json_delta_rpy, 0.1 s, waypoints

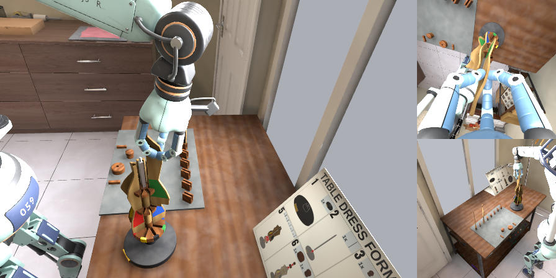R 489 -97 365, -22 8 -97, -18 -98 -4, 1, tips 0 -10 146, 6 5 144, -5 5 144. Base. Camera 554 -508 717, 8 79 -61, 100 -4 7

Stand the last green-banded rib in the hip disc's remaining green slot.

{"arm": {"position": {"x": -0.2, "y": -1.0, "z": -9.6}, "rotation": {"roll": -0.1, "pitch": 0.3, "yaw": 0.5}, "grip": 0.05, "thumb": {"thumb_x": 0.0, "thumb_y": 18.5, "thumb_z": -10.8}, "index": {"index_x": -16.6, "index_y": -11.8, "index_z": -12.9}, "middle": {"middle_x": 17.4, "middle_y": -12.0, "middle_z": -13.9}}, "base": {"forward": 0.6, "left": 0.4, "turn_left": 0.0}}
